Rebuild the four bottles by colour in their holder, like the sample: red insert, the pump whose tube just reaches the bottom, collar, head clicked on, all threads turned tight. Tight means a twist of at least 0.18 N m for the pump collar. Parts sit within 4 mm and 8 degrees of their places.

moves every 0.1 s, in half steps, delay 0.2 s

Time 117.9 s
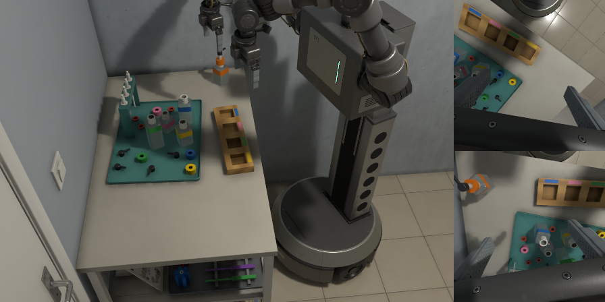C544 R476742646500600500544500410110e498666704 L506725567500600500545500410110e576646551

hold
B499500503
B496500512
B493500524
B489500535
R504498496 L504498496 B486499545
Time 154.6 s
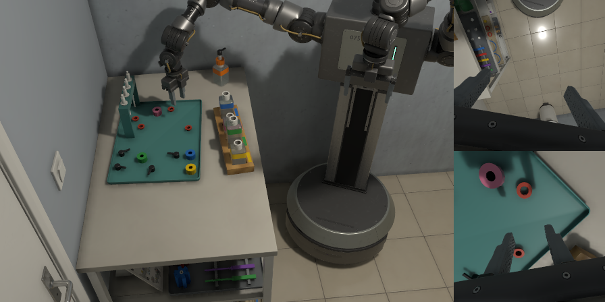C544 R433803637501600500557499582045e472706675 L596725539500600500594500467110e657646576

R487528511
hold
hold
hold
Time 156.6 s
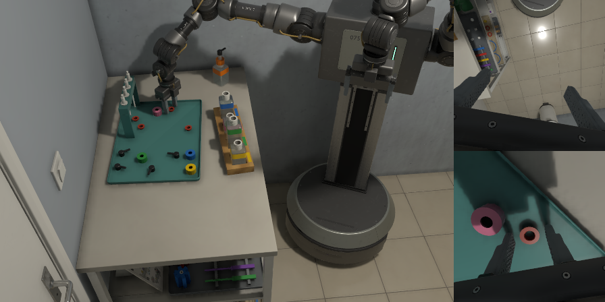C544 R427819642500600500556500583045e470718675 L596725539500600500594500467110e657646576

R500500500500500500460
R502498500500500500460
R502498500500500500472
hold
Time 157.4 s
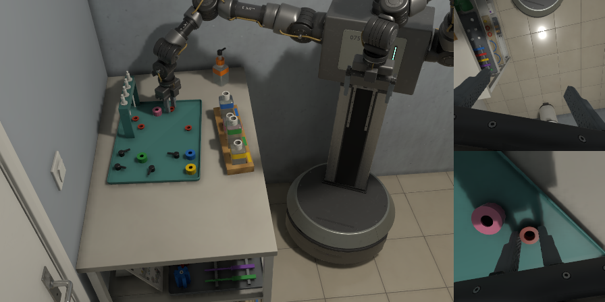C544 R427818642500600500556500583027e470716675 L596725539500600500594500467110e657646576

R586434480
R603436478
R609440477e530434521
R611442475
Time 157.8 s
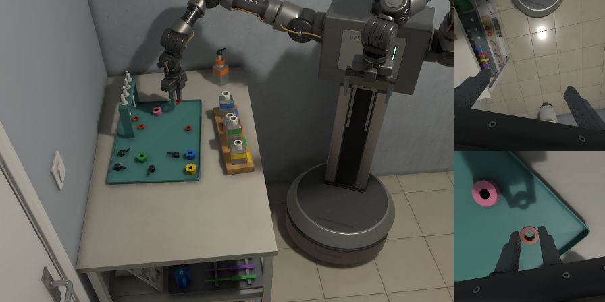C544 R437806639499600500556501583027e474704679 L596725539500600500594500467110e657646576

R611440473
R611438473
R613440475
R601448476
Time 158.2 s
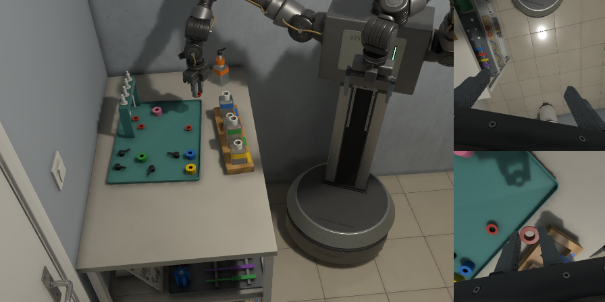C544 R464791633499600500556501583027e482689684 L596725539500600500594500467110e657646576

R584460480
R558490486
R531516491
R511518495
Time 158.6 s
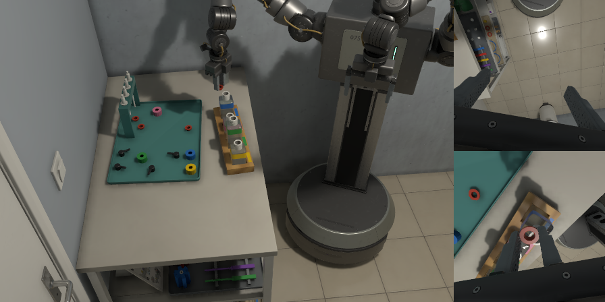C544 R484781629499600500556501583027e484683683 L596725539500600500594500467110e657646576

R502508498
hold
hold
hold
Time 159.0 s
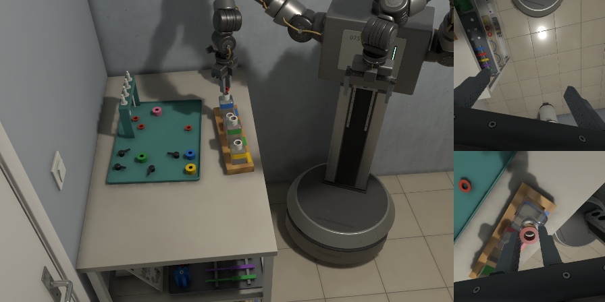C544 R486784628500600500556500583027e483685682 L595725539500600500594500467110e657646576

hold
R498508500
R496516500
R498516500
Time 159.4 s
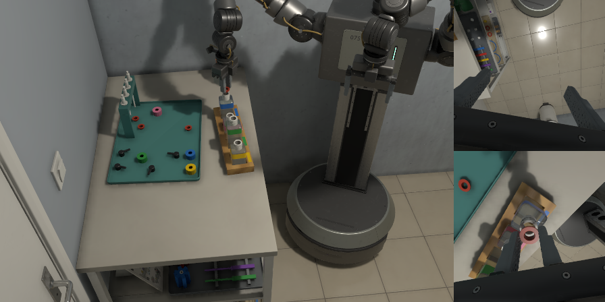C544 R487784628500600500556500583027e483685682 L596725539500600500594500467110e657646576

R500510500
R502508500
R502508500
R500510500
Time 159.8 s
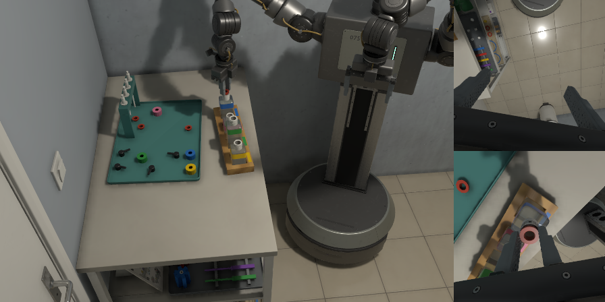C544 R486787628500600500556500583027e481687681 L596725539500600500594500467110e657646576

R498510500
R500506500
hold
hold
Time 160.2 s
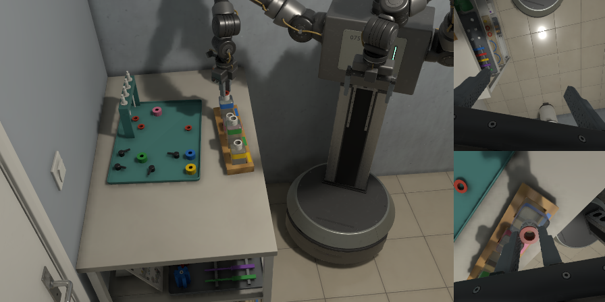C544 R486789628500600500556500583027e481688681 L596725539500600500594500467110e657646576

hold
R500498500
R500490500
hold
hold
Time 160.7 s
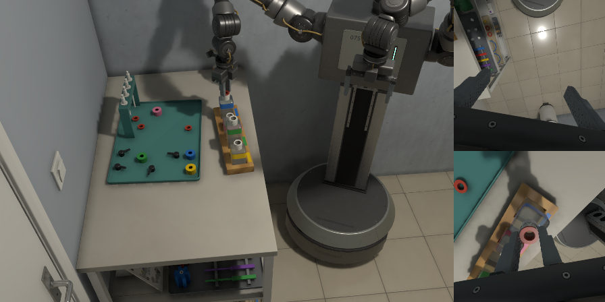C544 R486788628500600500556500583027e481688681 L596725539500600500594500467110e657646576

hold
R500498500
R500496500
R498478496
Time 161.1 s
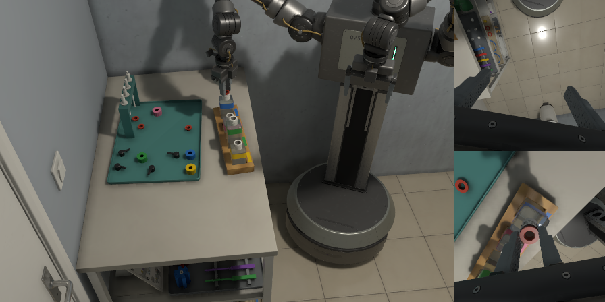C544 R486787628500600500556500583027e481687681 L596725539500600500594500467110e657646576

R497464492
R490472475e506476477
R486492454
R498512438
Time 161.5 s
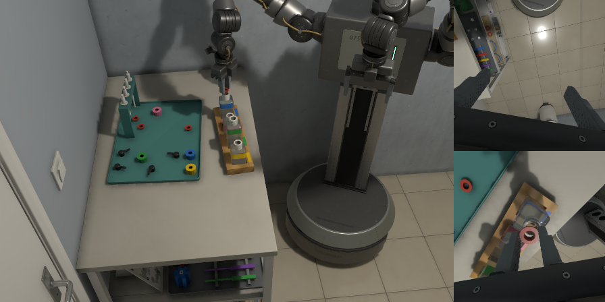C544 R485782626500600500556500583027e483683679 L596725539500600500594500467110e657645576

R515524429
R529530433
R532534441
R522538464
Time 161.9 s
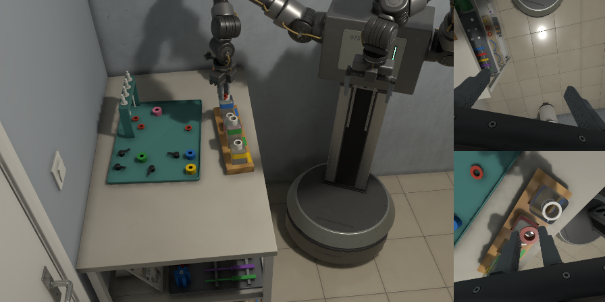C544 R487785613500600501556500583027e479683662 L595725538500600500594500467110e657645576

R509540487
R502526498
R498510502
hold
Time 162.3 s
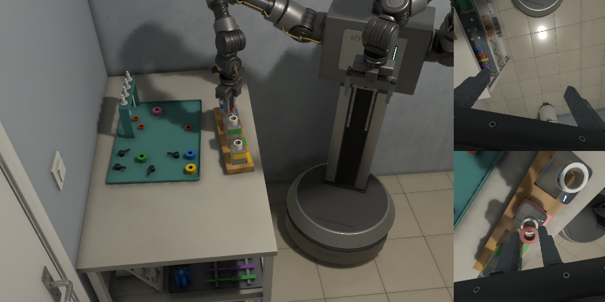C544 R491794606500600500556500583027e477687653 L596725538500600500594500467110e657645576

R502498500
hold
hold
R500508500
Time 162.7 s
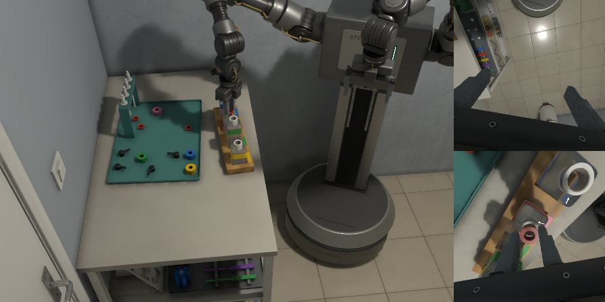C544 R490794606500600500556500583027e477687653 L596725539500600500594500467110e657645576

R500514500
R500514500
R500510500
R502508500
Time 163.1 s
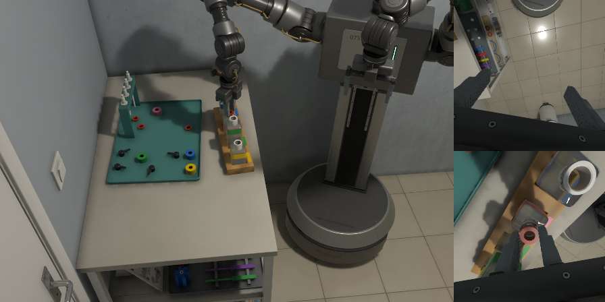C544 R490796606500600500556500583027e476688652 L596725539500600500594500467110e657645576

R502508500
R500512500502498498500
R500516502
R500514500
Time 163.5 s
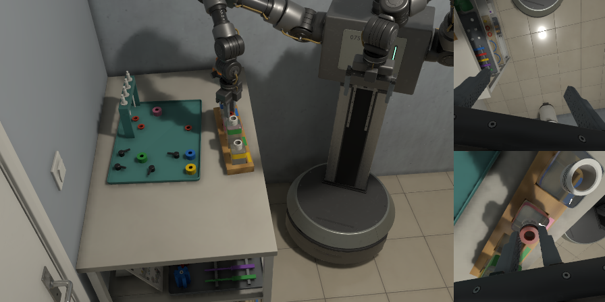C544 R490797606499600500556500583027e476689651 L596725539500600500594500467110e657645576

hold
hold
hold
R500500500
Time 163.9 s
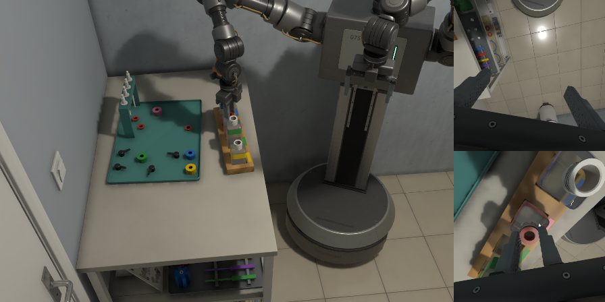C544 R490798606500600501555499584027e475689651 L596725539500600500594500467110e657645576

R500494500
R500492502
R502494502
hold
hold
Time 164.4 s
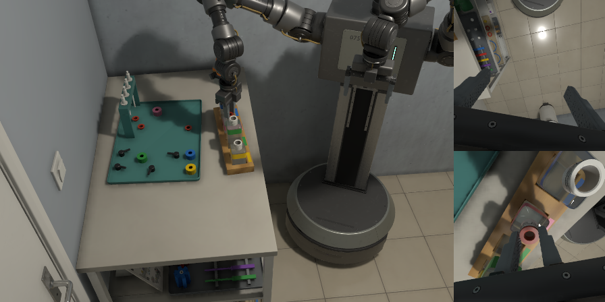C544 R490797606500600501555499584027e476689652 L596725538500600500594500467110e657645576

R500500500500500500500
hold
R500506500
R502516500
